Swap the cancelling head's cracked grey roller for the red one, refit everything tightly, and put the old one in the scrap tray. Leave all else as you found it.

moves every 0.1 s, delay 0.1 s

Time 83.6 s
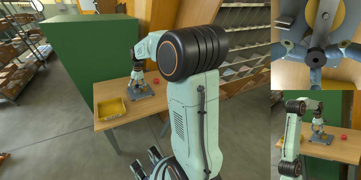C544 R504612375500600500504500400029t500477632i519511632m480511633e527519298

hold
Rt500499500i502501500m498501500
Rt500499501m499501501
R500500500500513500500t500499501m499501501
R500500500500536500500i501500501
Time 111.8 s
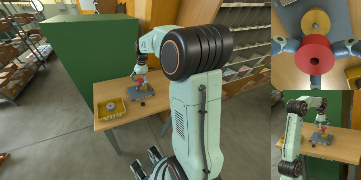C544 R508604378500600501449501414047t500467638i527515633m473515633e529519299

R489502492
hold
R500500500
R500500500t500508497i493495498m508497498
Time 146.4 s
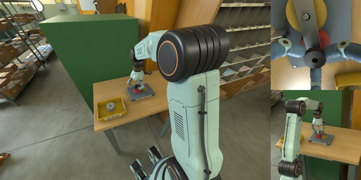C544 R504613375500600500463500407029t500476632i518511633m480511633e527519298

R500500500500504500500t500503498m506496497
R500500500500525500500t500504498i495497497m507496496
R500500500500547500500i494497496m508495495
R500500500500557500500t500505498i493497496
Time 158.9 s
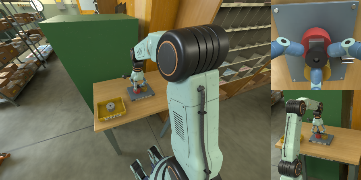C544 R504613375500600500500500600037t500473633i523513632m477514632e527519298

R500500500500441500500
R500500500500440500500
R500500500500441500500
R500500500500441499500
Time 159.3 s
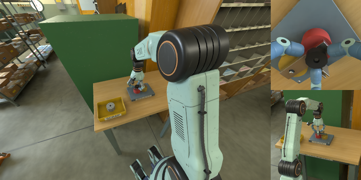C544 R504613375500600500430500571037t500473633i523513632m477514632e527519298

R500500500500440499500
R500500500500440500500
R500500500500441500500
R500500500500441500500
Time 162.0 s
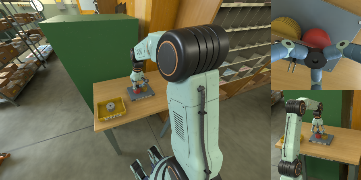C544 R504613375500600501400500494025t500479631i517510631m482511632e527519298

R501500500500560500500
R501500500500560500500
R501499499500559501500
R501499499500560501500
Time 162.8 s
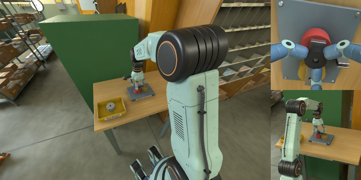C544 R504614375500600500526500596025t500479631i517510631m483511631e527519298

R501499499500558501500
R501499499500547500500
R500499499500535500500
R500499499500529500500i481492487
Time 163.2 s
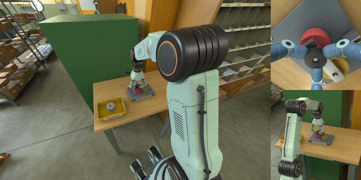C544 R504614375500600500583500557025t500479631i518509632m483511631e527519298

R500499499500528500500
R500499499500528500500
R500499499500529501500
R500499499500528501500
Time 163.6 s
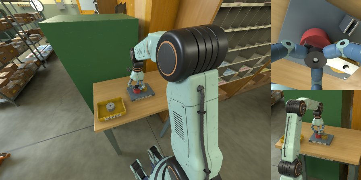C544 R504614375500600500597500523025t500479631i518509632m483511631e527519298

R500499499500529500500
R500499499500529500500
R500499499500528500500t500512492i480493487m515487488
R500499499500528500500
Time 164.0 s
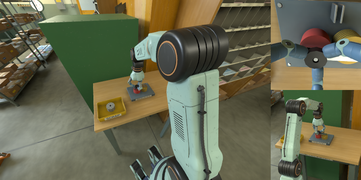C544 R504614375500600500598500480025t500479631i519508632m484512631e527519298

R500499500500528500500i480495487m513486488
R500499499500521500500
R500499499500514500500i479498487m512483488
R500499499500511500500
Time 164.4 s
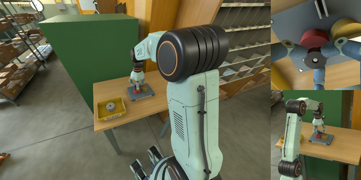C544 R504614375500600500585500447025t500479631i519505631m486515631e527519298

R500499499500510500500i478500487m511481488
R500499499500510500500
R499499499500510500500
R499499499500510500500i478500487m510480488
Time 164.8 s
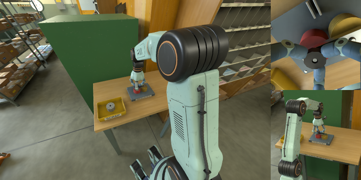C544 R504614375500600500577500436024t500479631i517508631m486515631e527519298

R499499499500510500500
R500500500500498500500
Ri481497488m509479488
hold
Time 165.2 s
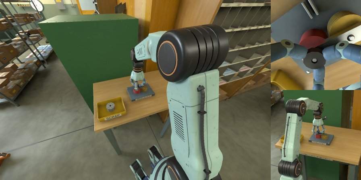C544 R504614375500600500576500435024t500478631i515510631m485514631e527519298

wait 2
R499499500t500510494i488496493m510488491
R499498500t500503498i496499498m503495498
R499495500t500499500i501500500m499500500
R499491500t500497500i502502500m497501500
R500482499t500495500i504503499m494501499
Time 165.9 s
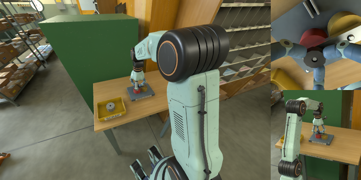C544 R504612375500600500576500435029t500476632i518511632m483515632e527519298

R501473497t500489504i517510509m482507509
R503465490t500485512i519510514m482507513
R506462482t500486513m485506512
R510466473m493502506
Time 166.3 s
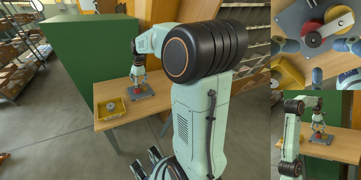C544 R505600372500600501575501434060t500463640i533520642m467521642e529517293

R511474468
R509481472
R507488480m500499500
R504494490
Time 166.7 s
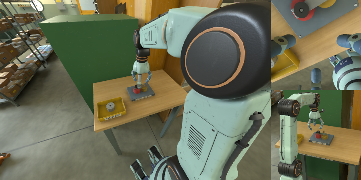C544 R509590360500600501575501434070t500458646i537522645m463522646e533511280

Rt500499500
hold
hold
hold
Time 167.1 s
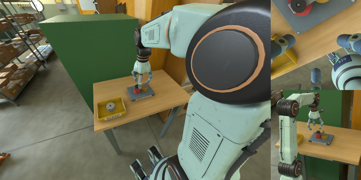C544 R510589358500600500575500434070t500457646i537522645m463522646e534510277

hold
hold
hold
hold
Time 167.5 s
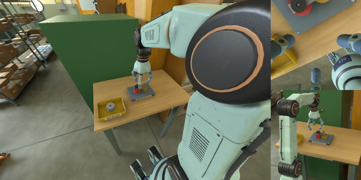C544 R510589358500600500575500434070t500457646i537522645m463522646e534510277

hold
hold
hold
hold
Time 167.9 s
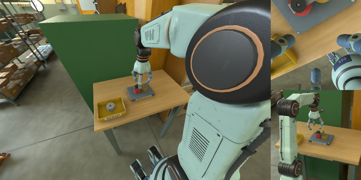C544 R510589359500600500575500434070t500457646i537522645m463522646e534510277

done
